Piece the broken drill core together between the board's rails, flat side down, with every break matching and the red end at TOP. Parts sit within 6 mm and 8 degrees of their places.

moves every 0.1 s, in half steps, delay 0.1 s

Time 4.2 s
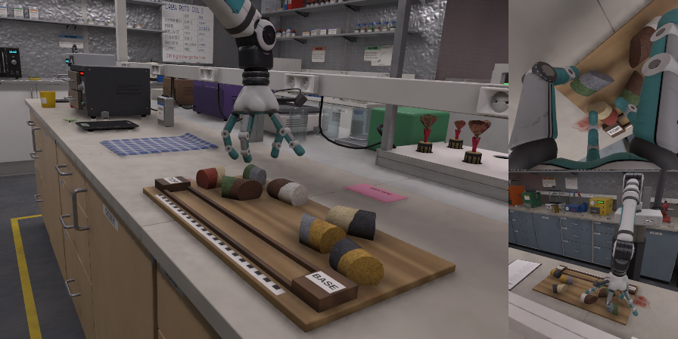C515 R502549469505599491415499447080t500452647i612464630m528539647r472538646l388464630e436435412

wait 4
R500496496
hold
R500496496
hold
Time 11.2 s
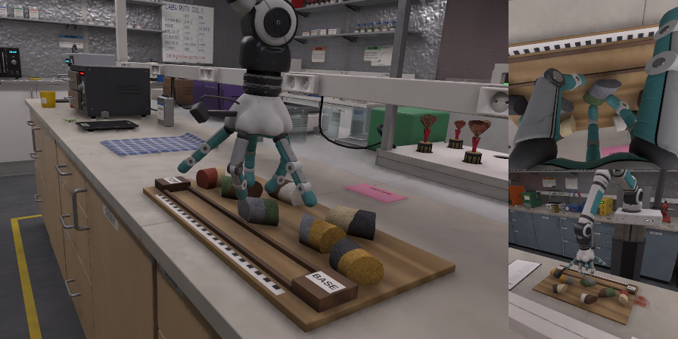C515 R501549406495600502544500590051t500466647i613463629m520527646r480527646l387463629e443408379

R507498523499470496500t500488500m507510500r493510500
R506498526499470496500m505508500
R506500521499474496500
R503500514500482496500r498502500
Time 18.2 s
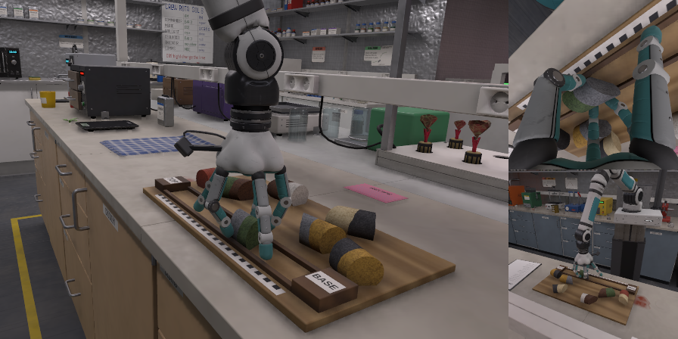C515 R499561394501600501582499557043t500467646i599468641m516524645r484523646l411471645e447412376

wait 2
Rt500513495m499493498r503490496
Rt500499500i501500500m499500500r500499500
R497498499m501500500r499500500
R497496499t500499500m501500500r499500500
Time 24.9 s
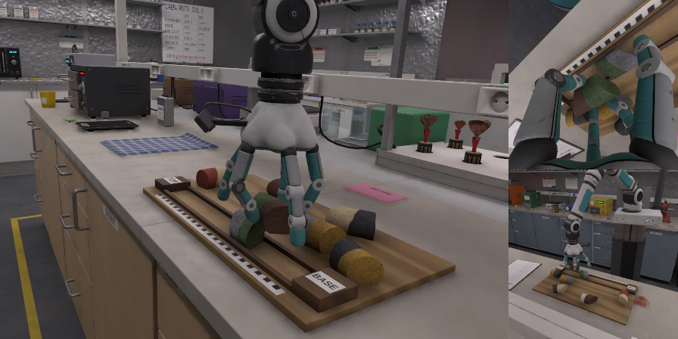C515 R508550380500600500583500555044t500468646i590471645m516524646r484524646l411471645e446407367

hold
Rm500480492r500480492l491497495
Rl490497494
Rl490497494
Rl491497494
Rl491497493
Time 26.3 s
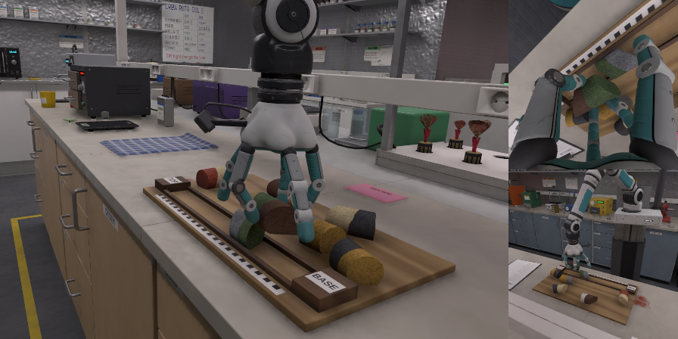C515 R508550380500600500583500555044t500468646i590471645m517524646r483524646l389464630e446408367

R497532499
R496532501
R496526501
R494516502
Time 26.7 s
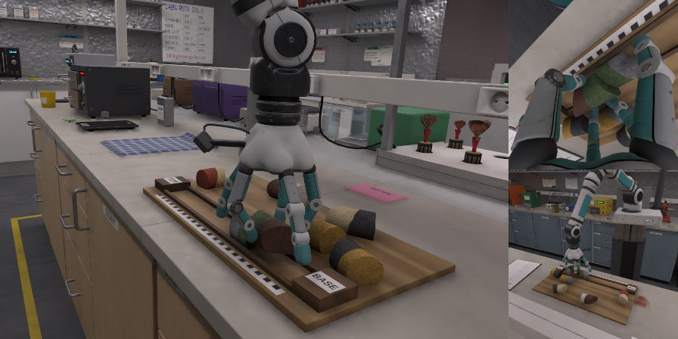C515 R508558380500600500583500555044t500468646i590471645m517524646r483524646l389464629e449412368

R496510501
R498506501
R498504501
hold
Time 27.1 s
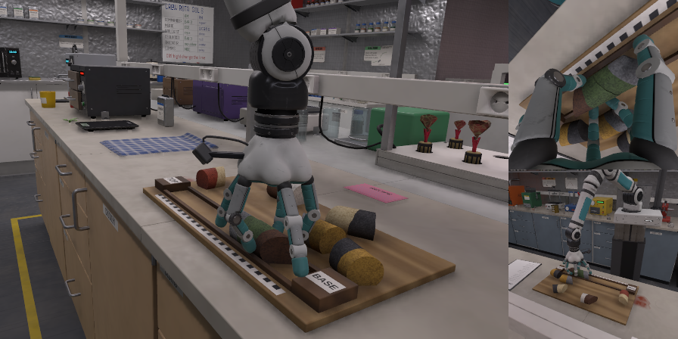C515 R507561380500600500583500555044t500468646i590471645m517524646r483524646l389464629e450415368

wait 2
Rt500513495m498491497r502491497
Rt500499500m500499500r500499500
Rm501500500r499500500
R497496499m501500500r499500500
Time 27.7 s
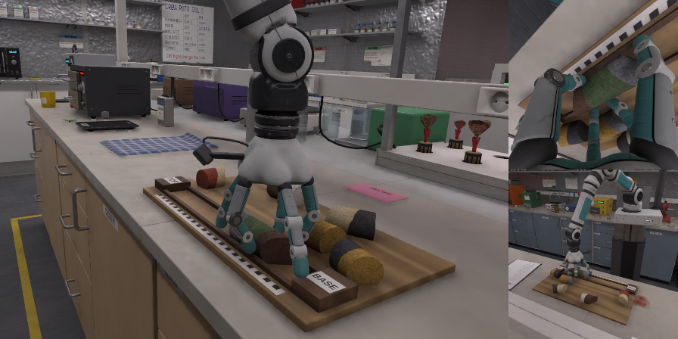C515 R507561381500600500583500555046t500466647i590471645m516525646r484525646l389464629e451415368

R497486499t500500499m501500500r499500500
R497474499500502500500m501501500r499501500
R500460500500508500500t500496500i502499499m504504500r496504500
R503452501500518500500t500492500i512496493m506507500r494508500
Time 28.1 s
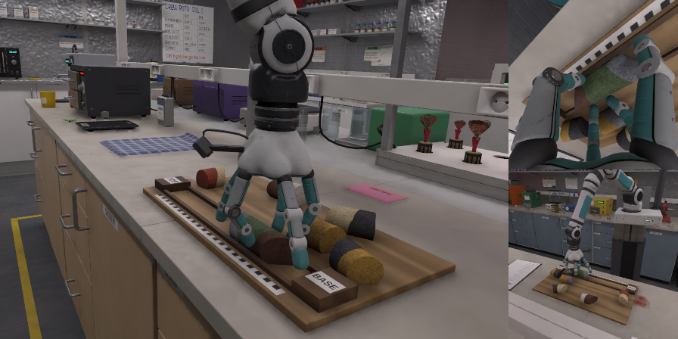C515 R507558381500600500584500554049t500466646i590471645m517526646r483526646l389464629e449413368

R505456502500538500500t500489500i515495491m508510500r492510500
R510468504500558500500t500488500i515495490m508510500r491510500l499499500
R515484505500576500500i512496491m507509500r493508500
R518494508500586500500i509497492l500500501
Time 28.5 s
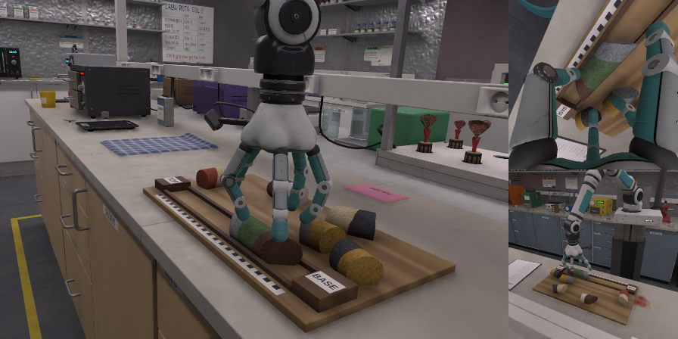C515 R509550381500600500597500523075t500453646i604466636m526536646r474536646l387463629e446408368

R517498506500590500500t500498500i507498494r498503500l500500501
R517498506499592498500
R516498507500592500500i502499498
R517498506502592499500
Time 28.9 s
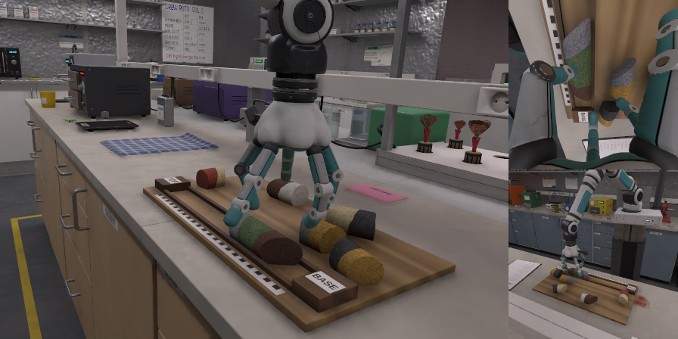C515 R514550383500600500590500457083t500450646i612464629m529540646r471540646l388463630e447410368

R517498506500592500500l499500499
R517498506500592500500
R516498507500590500500
R517498506499590498500l498499498
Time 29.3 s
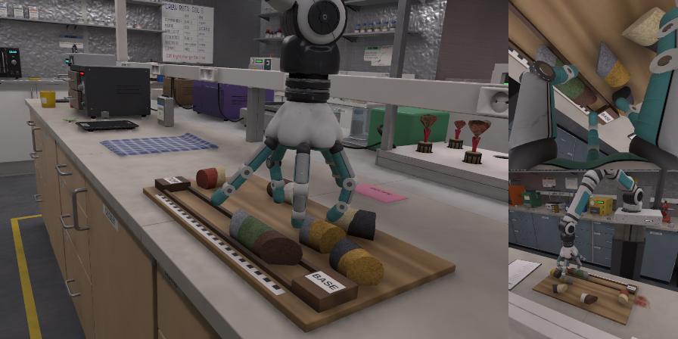C515 R518550385500600500542500409083t500450646i612463629m529540646r471540646l389464631e449413369

R518498508499592498500
R516498507500592500500
R517498506502592499500l499500499
R517498506502590499500
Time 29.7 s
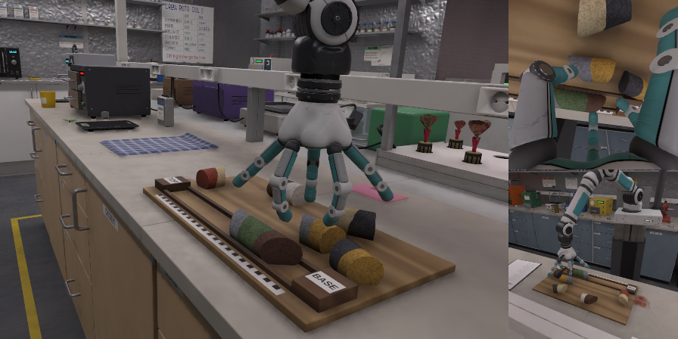C515 R522550386499600500475500403083t500450646i612463629m529540646r471540646l387463629e451415370

R515498505500584500500
R513498506500574500500
R510498504499554498500
R505498502499534498500l498499498
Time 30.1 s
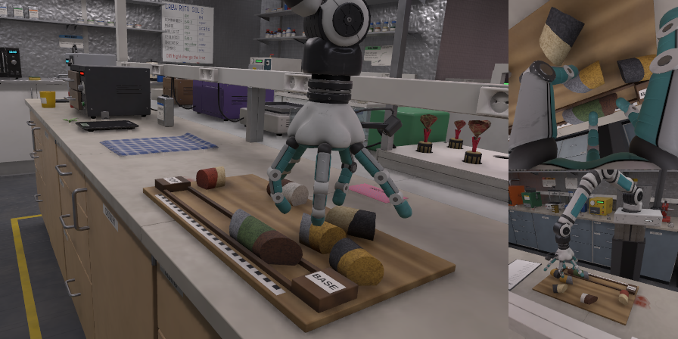C515 R525550388500600500425500433083t500450646i612463629m529540646r471540646l389464631e452418370

R500498500500516500500
hold
Rl499500499
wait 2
R497508499t500503500m499497500r502498500
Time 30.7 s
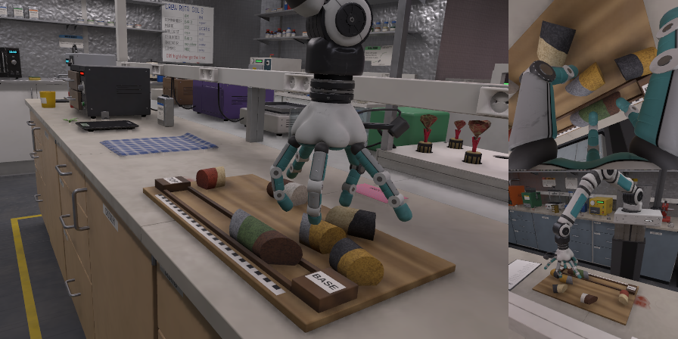C515 R526550388500600500419500442083t500450646i612463629m529540646r471540646l388464630e452419370

R497520499t500505500m498496500r503496500
R497530499
R497534499t500505500m497497500r503496500
R497534499500502500500t500505500m497497500r503496500
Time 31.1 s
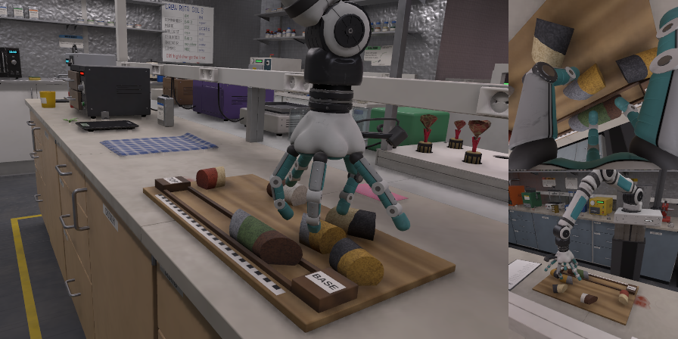C515 R526554388500600500419500442076t500454646i612463629m528538646r473537646l389464631e454421371

R497530499m497497500
R497520499t500504500m498497500r502496500
R497510499t500504500m498497500r502496500
Rt500504500m498497500r502496500
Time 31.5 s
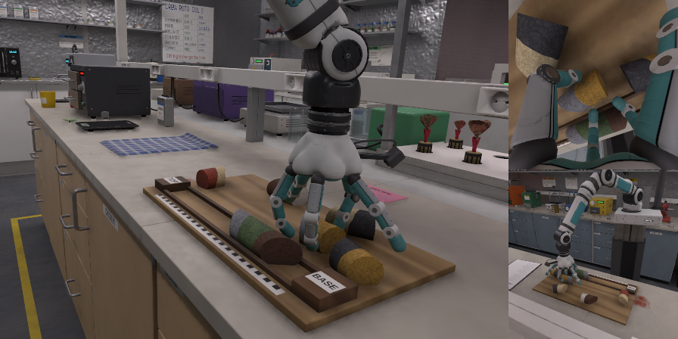C515 R526561388499600500418499442067t500459646i612463629m525534646r476533646l389464631e456426371

R497500499t500504500m498497500r503497500
Rt500504500m498497500r503497500
Rt500502500m498497500r503497500
Rt500499500m498497500r502496500
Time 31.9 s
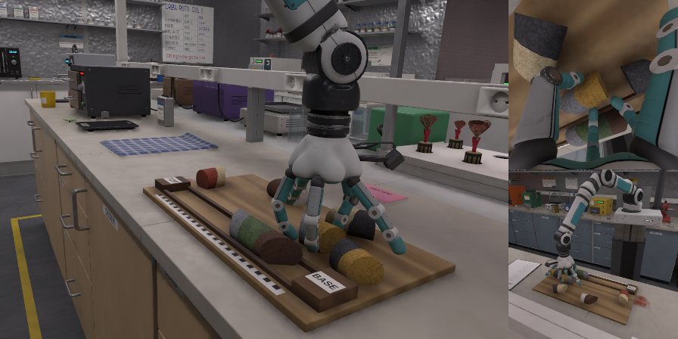C515 R526561388500600500418500442058t500464646i612463629m522531646r479529646l389464631e456426371

Rm498497500r502496500
Rm498497500r502496500
Rm498497500r501499500
R500498500m498497500r500501500
Rm498497500
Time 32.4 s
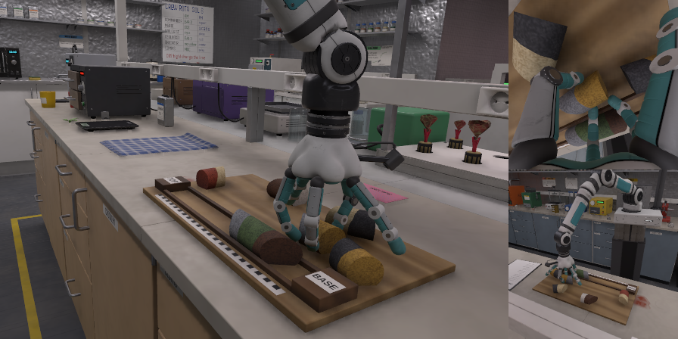C515 R526561388500600500418500442052t500463646i612463629m520527646r481525647l389464631e456426371

Rm498497500
Rm498497500
Rm498497500
Rm498497500
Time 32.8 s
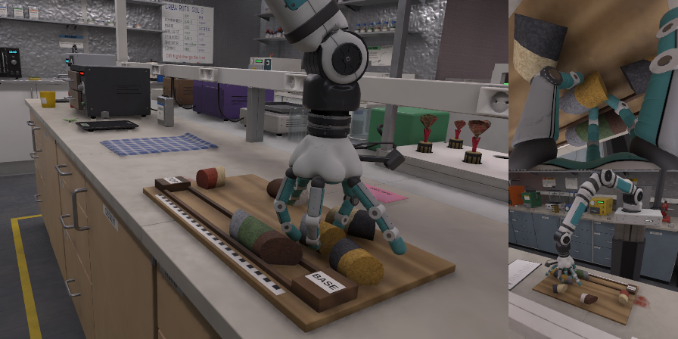C515 R526561388500600500418500442051t500463646i612463629m517524646r481527647l389464631e456427371

Rm501500500
Rt500509497i499500502m496494497r505493497l500500499
Rt500518493i497501503m492488493r509487494l502501502
Rt500524489i494502505m488483490r512483491l505502505
